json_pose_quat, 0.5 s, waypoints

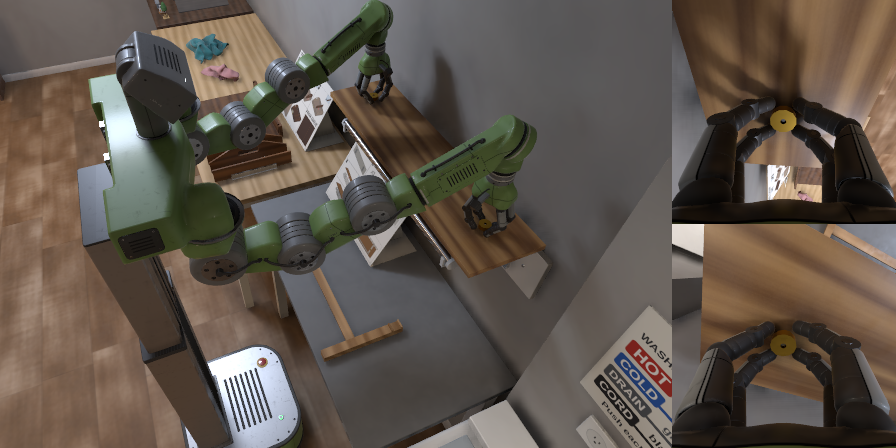R 687 -299 1332, 4 0 -100, -39 92 -2, 19, tips 18 -17 147, 18 17 147, -18 17 147, -18 -17 147. L 688 300 1331, 3 1 -100, -100 -4 -3, 18, tips 18 17 146, 18 -18 147, -18 -17 147, -18 17 147. Base. Camera 67 -849 2144, 27 62 -74, 92 -39 0
{"right": {"position": [0.687, -0.299, 1.332], "rotation": [0.018, -0.198, 0.980, -0.005], "gripper": 0.019, "thumb": [0.018, -0.017, 0.147], "index": [0.018, 0.017, 0.147], "middle": [-0.018, 0.017, 0.147], "ring": [-0.018, -0.017, 0.147]}, "left": {"position": [0.688, 0.300, 1.331], "rotation": [0.014, -0.720, 0.693, -0.010], "gripper": 0.018, "thumb": [0.018, 0.017, 0.146], "index": [0.018, -0.018, 0.147], "middle": [-0.018, -0.017, 0.147], "ring": [-0.018, 0.017, 0.147]}, "base": [0.000, 0.000, 0.000]}

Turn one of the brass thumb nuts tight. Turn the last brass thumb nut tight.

{"right": {"position": [0.688, -0.299, 1.332], "rotation": [0.012, -0.702, 0.712, -0.016], "index": [0.018, 0.018, 0.146], "middle": [-0.018, 0.017, 0.146], "ring": [-0.018, -0.017, 0.146]}, "left": {"rotation": [0.004, -0.982, 0.186, -0.017], "index": [0.018, -0.018, 0.146], "ring": [-0.018, 0.018, 0.146]}}
